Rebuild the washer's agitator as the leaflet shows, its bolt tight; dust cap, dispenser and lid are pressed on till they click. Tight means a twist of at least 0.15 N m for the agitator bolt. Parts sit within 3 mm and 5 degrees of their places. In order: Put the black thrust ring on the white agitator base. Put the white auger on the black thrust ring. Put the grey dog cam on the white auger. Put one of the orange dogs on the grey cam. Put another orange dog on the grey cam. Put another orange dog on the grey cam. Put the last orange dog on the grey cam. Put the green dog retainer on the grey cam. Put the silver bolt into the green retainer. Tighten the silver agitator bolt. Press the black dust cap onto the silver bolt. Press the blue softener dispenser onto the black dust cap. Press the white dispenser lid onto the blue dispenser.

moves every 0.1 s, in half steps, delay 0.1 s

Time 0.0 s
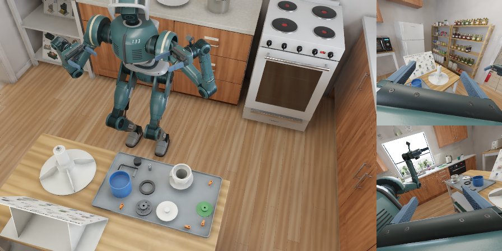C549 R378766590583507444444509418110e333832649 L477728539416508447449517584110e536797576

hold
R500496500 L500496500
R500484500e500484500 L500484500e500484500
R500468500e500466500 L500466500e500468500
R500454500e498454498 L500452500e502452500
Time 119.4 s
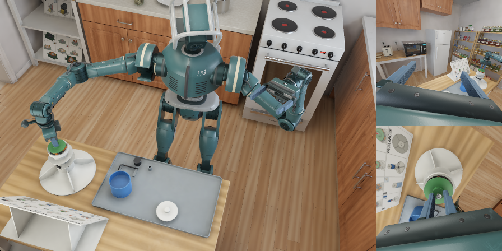C549 R362787471500600500444500583022e379747542 L573703454424508435437517576110e626772500

R500500500498376498500
R500500500500378498500
R500500500500376500500
R500500500500376500500
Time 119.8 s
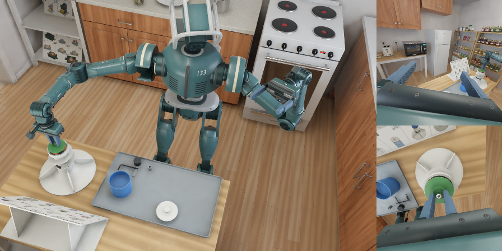C549 R362787471501600500400501507022e379747543 L573703454424508435437517576110e626772500

R500500500500376500500
R500500500500376500500
R500500500500378498500e500494502
R500500500500378498500
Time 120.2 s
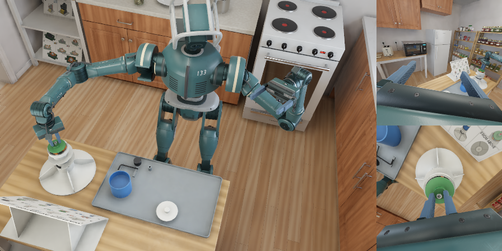C549 R362787471500600500432500427022e379746543 L573703454424508435437517576110e626772500

R500500500500376498500
R500500500498376500500
R500500500498376500500
R500500500500376500500
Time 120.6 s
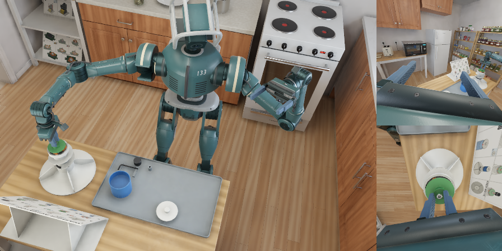C549 R362787471500600499514499401022e379746543 L573703454424508435437517576110e626772500

R500500500500376500500
R500500500500384500500
R500500500500426500500
hold
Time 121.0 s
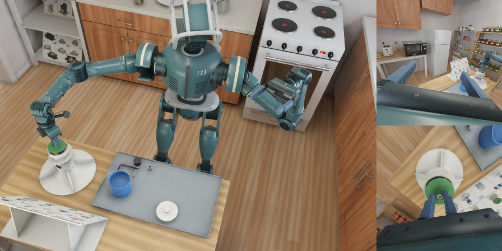C549 R362787471500600499579499438022e379746543 L573703454424508435437517576110e626772500

R500500500502496500500
hold
hold
R500500500500550500478
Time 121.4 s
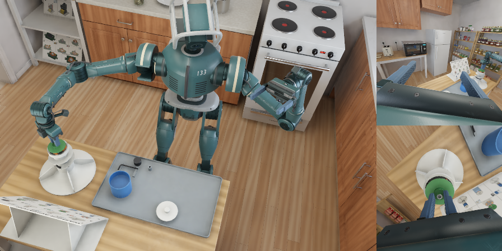C549 R362787471500600500580500440022e379746543 L573703454424508435437517576110e626772500

R500500500500600500500
R500500500500622500500e499494504
R500500500500624500500
R500500500500624502500
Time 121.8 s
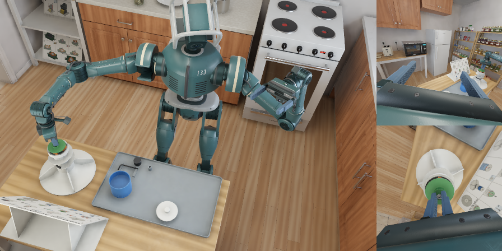C549 R362787471501600500513500401012e379746543 L573703454424508435437517576110e626772500

R500500500500624502500
R498500502500624500500
R498500502500624500500
R500500502500624502500
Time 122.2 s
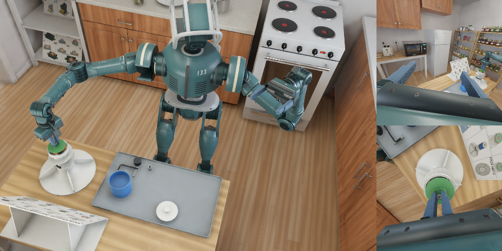C549 R362787471501600499431500428011e379746543 L573703454424508435437517576110e626772500

R500500502502624502500
R500500502502624500500
R500500502500624500500
R500500502500624500500
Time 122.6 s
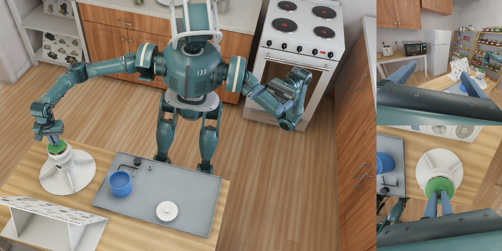C549 R362788471501600499400501509011e379747543 L573703454424508435437517576110e626772500

R500502502502622500500
R500502502502624500500e500496502
R500502502502624500500
R500502502502624500500
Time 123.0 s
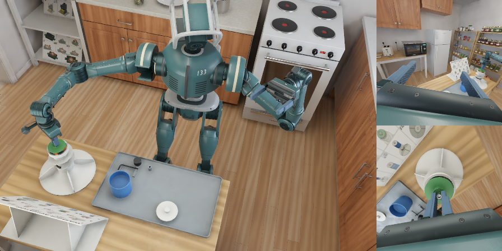C549 R362788471501600499445501583011e379747543 L573703454424508435437517576110e626772500

R500502502502622500500
R500502502502624502500
R500502502502624502500
R500502500502624500500
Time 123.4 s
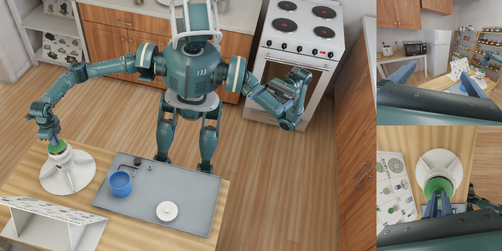C549 R362788471500600499530501595011e379747543 L573703454424508435437517576110e626772500

R500502500500624500500
R500502500500624500500
R500502500500616500500
R500502500500574500500
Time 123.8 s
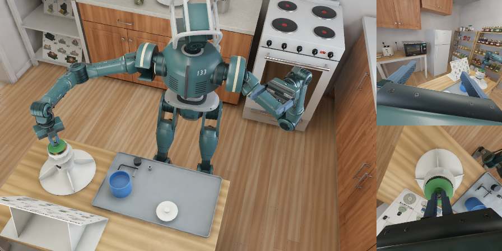C549 R362788471500600499593500538011e379748543 L573703454424508435437517576110e626772500

R500500500500530500500
hold
hold
R500500500500450500511
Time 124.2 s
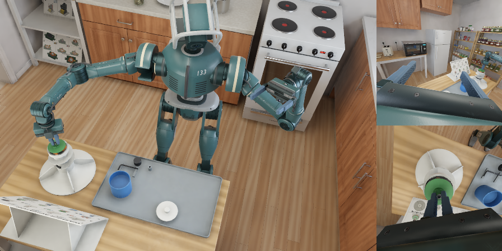C549 R362788471500600499597500525011e379748543 L573703454424508435437517576110e626772500

R500500500500400500500
R500500500500376500500e499494504
R500500500500376500500
R500500500500376498500
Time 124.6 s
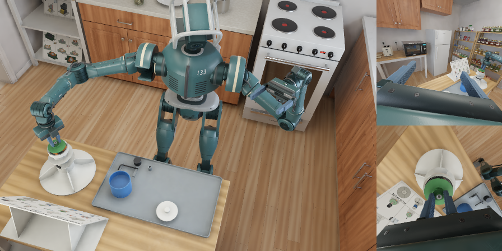C549 R362788471500600500550500587022e379747543 L573703454424508435437517576110e626772500

R500500500500376498500
R500500498500376500500
R500500500498378500500
R500500500500376500500
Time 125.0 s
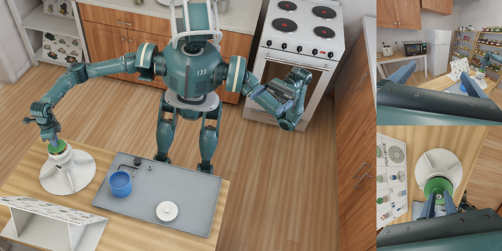C549 R362788471500600500464501593022e379747543 L573703454424508435437517576110e626772500

R500500500500376500500
R500500498500376500500
R500500500500376498500
R500500500500376498500
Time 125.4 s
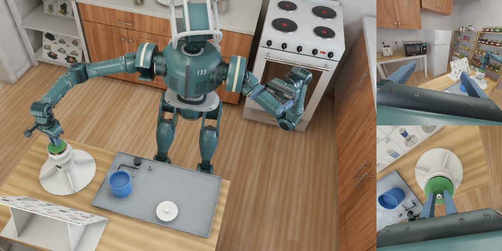C549 R362788471500600500405500530022e379747543 L573703454424508435437517576110e626772500

R500500500500376498500e499494504
R500500500498376500500
R498498502498376500500
R500500500500376500500
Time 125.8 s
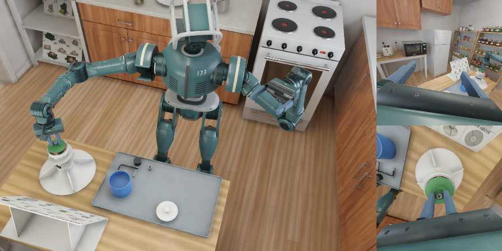C549 R362788471500600499417500444022e379746543 L573703454424508435437517576110e626772500

R500502500500378500500
R502502500500376498500
R500500500500376498500
R500500500500376500500
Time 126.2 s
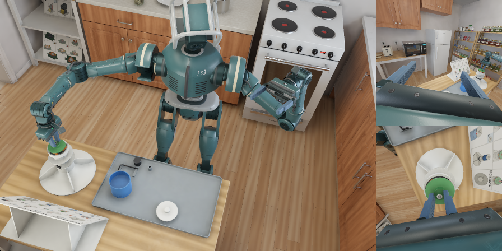C549 R362788471501600499492499400022e379747543 L573703454424508435437517576110e626772500

R500500500500376500500
R500500500500376500500
R500500500500384500500e498492498
R500500500500426500500
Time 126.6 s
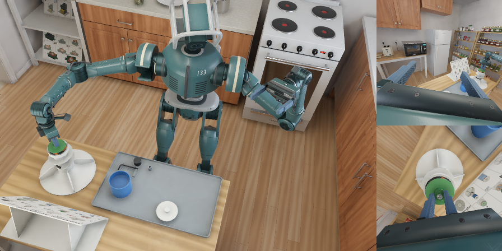C549 R362788471500600500572499430022e379746543 L573703454424508435437517576110e626772500

R500498500500472500500
hold
R500500498500500500500
R500500500500508500478
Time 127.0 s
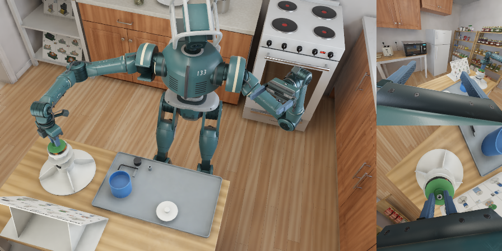C549 R362788471500600500580499440022e379746543 L573703454424508435437517576110e626772500

R500500500500550500500
R500500500500596500500
R498500500500618500500
R498500500500624502500
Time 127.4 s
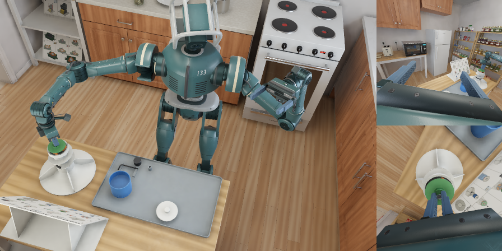C549 R362788471501600499535499406012e379746543 L573703454424508435437517576110e626772500

R498500500500624502500
R498500500500624500500
R498500500500624500500
R498500502502624500500
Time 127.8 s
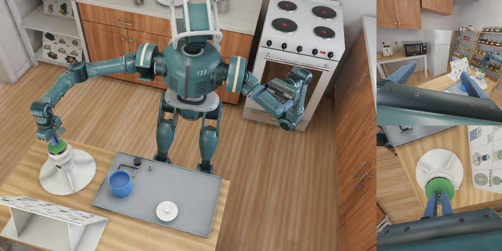C549 R362788471501600499449500414011e379747543 L573703454424508435437517576110e626772500

R498500502502624502500
R500500502502624502500e499494504
R500500502500624502500
R500500502500624500500
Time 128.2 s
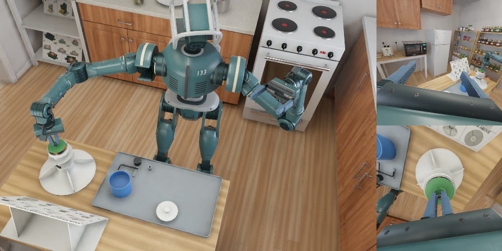C549 R362788470500600499401500486011e379746543 L573703454424508435437517576110e626772500

R500500502500624500500
R500500502502624500500
R500498502502624500500
R500498502502624500500
